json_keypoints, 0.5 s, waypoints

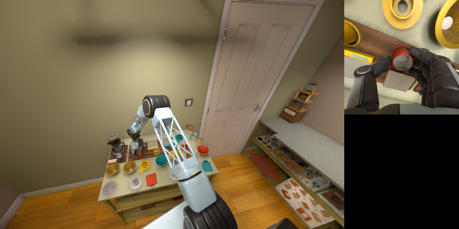R 783 124 62, 0 0 -100, -8 100 0, 47, tips 0 -33 176, 30 26 177, 0 37 179, -30 27 177. Base. Camera 18 163 1000, 73 -38 -58, -46 -89 0
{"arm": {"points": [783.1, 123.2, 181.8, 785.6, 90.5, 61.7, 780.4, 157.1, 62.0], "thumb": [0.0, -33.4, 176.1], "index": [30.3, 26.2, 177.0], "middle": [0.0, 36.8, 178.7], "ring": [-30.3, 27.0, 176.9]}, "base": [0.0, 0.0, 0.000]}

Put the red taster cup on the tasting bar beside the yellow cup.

{"arm": {"points": [783.4, 123.5, 186.1, 786.1, 88.0, 66.0, 780.6, 159.9, 66.2], "thumb": [0.0, -35.6, 176.1], "index": [30.3, 29.1, 177.0], "middle": [0.0, 39.9, 178.7], "ring": [-30.3, 29.9, 176.9]}, "base": [0.1, 0.0, 0.000]}
